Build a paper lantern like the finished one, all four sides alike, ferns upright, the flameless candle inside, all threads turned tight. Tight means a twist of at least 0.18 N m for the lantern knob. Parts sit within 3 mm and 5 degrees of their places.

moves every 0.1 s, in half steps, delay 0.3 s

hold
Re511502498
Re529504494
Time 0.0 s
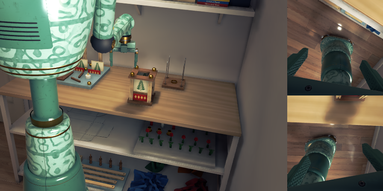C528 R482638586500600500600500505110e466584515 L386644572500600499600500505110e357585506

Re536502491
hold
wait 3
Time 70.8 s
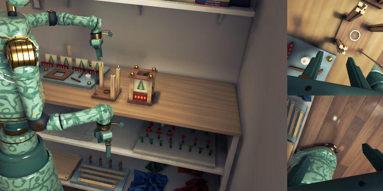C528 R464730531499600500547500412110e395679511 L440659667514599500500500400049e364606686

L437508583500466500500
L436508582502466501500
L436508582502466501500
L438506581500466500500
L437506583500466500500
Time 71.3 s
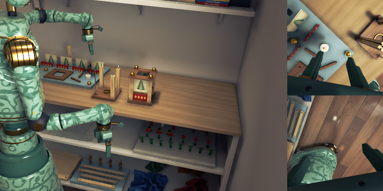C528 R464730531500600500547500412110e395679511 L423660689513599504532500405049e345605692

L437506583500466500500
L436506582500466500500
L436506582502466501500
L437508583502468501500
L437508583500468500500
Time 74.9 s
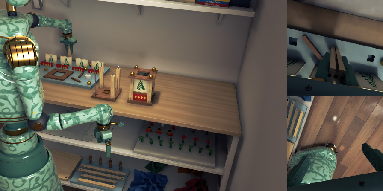C528 R464730531500600500547500412110e395678511 L370688758503599513597500477021e331613692

L500442497501504498500
L502428494500510500500
L509418481500518500500
L517412466500526500500
L528422444500530500500
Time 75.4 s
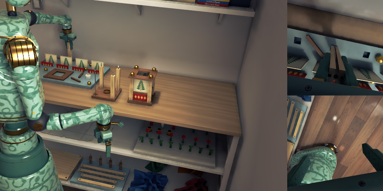C528 R464730531500600500547500412110e395678511 L371678757504599514597500474021e328610692

L538436427499532502500
L545458414499532502500
L550474408497530500500
L551480403497530500500
L552482402498530499500
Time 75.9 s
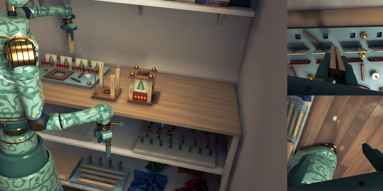C528 R464730531500600500547500412110e395678511 L378658744507599513587501450021e319603692

L553484403498530499500e510494503
L553484403497530500500e519490504
L552484402499530502500
L551482403500530500500
L551482403498530499500
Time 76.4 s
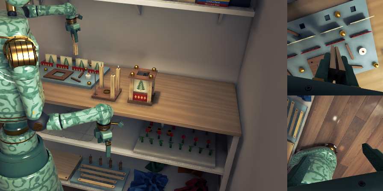C528 R464730531500600500547500412110e395678511 L393652718510599511569501428021e317602691

L551484403497530500500
L551484403497530500500
L549482405498530499500
L549480405500530500500
L549482405500530500500
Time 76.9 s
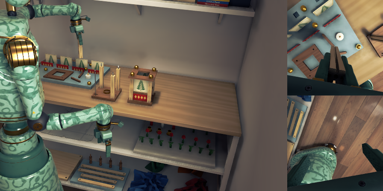C528 R464730531500600500547500412110e394678511 L408647689512599506543500410021e330600693

L549482405500530500500
L548482406498528499500
L549482405497528500500
L548482406500530500500
L548482406500530500500
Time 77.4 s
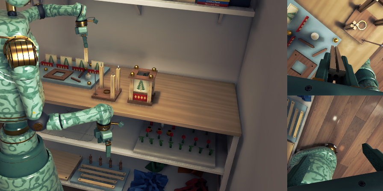C528 R464730531500600500547500412110e394678511 L423642663514599503516501401021e350598691

L546482410498528499500
L539486422498524499500
L530494438500520500500
L520508462500516500500
L511518481498510499500
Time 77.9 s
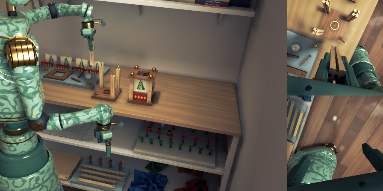C528 R464730531500600500547500412110e394678511 L435638640513599499491500400021e368595684

L503514492498504499500
hold
hold
hold
L502504504500502500500
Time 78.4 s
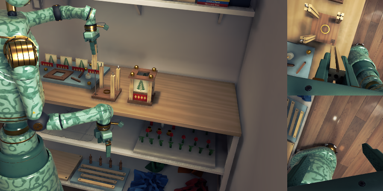C528 R464730531500600500547500412110e394678511 L439640632513599497481500402021e377596680

L504512505
L502516504
L500516500
L500516500
L500516500
L500510500
